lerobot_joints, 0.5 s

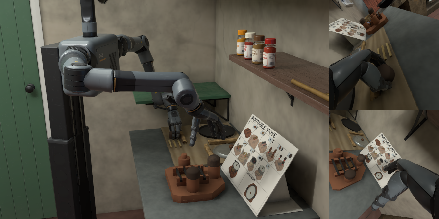R joints 59 76 -60 91 110 -52 -35, 631 -292 315, 0 0 -100, 58 81 0, 96, tips 17 -13 122, 29 106 123, 6 107 125, -18 107 121. L joints 6 89 -77 97 13 22 28, 308 410 30, 1 0 -100, -57 82 0, 47, tips 17 -14 123, 26 -78 125, 6 -79 124, -13 -40 61. Torso joints 816. Base. Camera 888 -1569 845, -29 91 -31, 96 29 -3
{"right_j1.pos": 58.9, "right_j2.pos": 75.6, "right_j3.pos": -60.5, "right_j4.pos": 90.8, "right_j5.pos": 109.9, "right_j6.pos": -52.2, "right_j7.pos": -34.9, "right_grip.pos": 100, "right_thumb_x.pos": 16.9, "right_thumb_y.pos": -12.8, "right_thumb_z.pos": 121.9, "right_index_x.pos": 29.1, "right_index_y.pos": 106.0, "right_index_z.pos": 123.5, "right_middle_x.pos": 5.6, "right_middle_y.pos": 107.1, "right_middle_z.pos": 124.6, "right_ring_x.pos": -18.0, "right_ring_y.pos": 106.9, "right_ring_z.pos": 121.0, "left_j1.pos": 6.0, "left_j2.pos": 89.5, "left_j3.pos": -76.6, "left_j4.pos": 97.3, "left_j5.pos": 13.3, "left_j6.pos": 21.6, "left_j7.pos": 27.7, "left_grip.pos": 49, "left_thumb_x.pos": 16.7, "left_thumb_y.pos": -14.4, "left_thumb_z.pos": 123.3, "left_index_x.pos": 26.4, "left_index_y.pos": -78.1, "left_index_z.pos": 124.5, "left_middle_x.pos": 5.6, "left_middle_y.pos": -78.5, "left_middle_z.pos": 124.4, "left_ring_x.pos": -13.2, "left_ring_y.pos": -40.2, "left_ring_z.pos": 61.3, "t1.pos": 816.1, "forward.pos": 0.0, "left.pos": 0.0, "turn_left.pos": 0.0}

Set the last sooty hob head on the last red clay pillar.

{"right_j1.pos": 58.8, "right_j2.pos": 75.7, "right_j3.pos": -60.4, "right_j4.pos": 90.7, "right_j5.pos": 110.0, "right_j6.pos": -52.2, "right_j7.pos": -35.0, "right_grip.pos": 100, "right_thumb_x.pos": 16.8, "right_thumb_y.pos": -12.7, "right_thumb_z.pos": 121.9, "right_index_x.pos": 29.1, "right_index_y.pos": 105.9, "right_index_z.pos": 123.5, "right_middle_x.pos": 5.6, "right_middle_y.pos": 107.0, "right_middle_z.pos": 124.6, "right_ring_x.pos": -18.0, "right_ring_y.pos": 106.8, "right_ring_z.pos": 121.1, "left_j1.pos": 5.6, "left_j2.pos": 94.6, "left_j3.pos": -75.0, "left_j4.pos": 103.9, "left_j5.pos": 13.8, "left_j6.pos": 19.6, "left_j7.pos": 29.1, "left_grip.pos": 34, "left_thumb_x.pos": 18.6, "left_thumb_y.pos": -38.4, "left_thumb_z.pos": 118.6, "left_index_x.pos": 25.4, "left_index_y.pos": -65.5, "left_index_z.pos": 122.6, "left_middle_x.pos": 5.6, "left_middle_y.pos": -65.0, "left_middle_z.pos": 121.4, "left_ring_x.pos": -13.2, "left_ring_y.pos": -41.2, "left_ring_z.pos": 57.4, "t1.pos": 816.2, "forward.pos": 0.0, "left.pos": 0.1, "turn_left.pos": 0.0}
